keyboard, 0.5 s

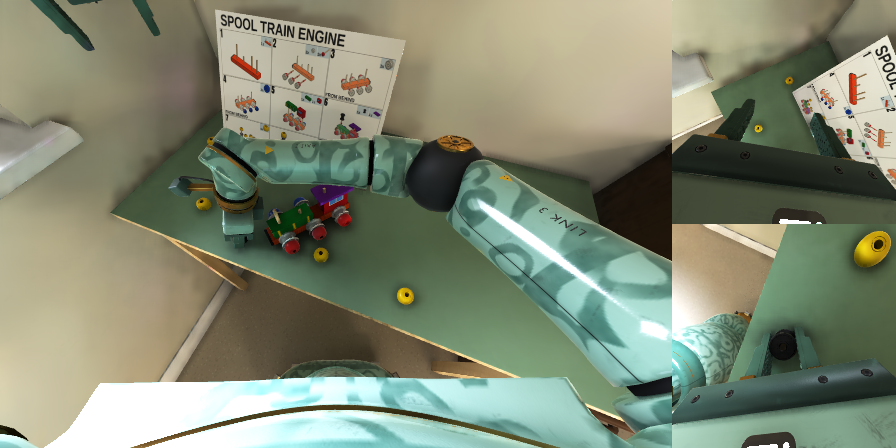R -212 433 226, -31 95 -9, -27 1 96, 30. L -309 133 397, -26 86 43, 85 -1 52, 78. Base. Camera 448, 0 86 51, 100 0 0

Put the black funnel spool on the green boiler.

R> d35 r75 w6 q5 x30
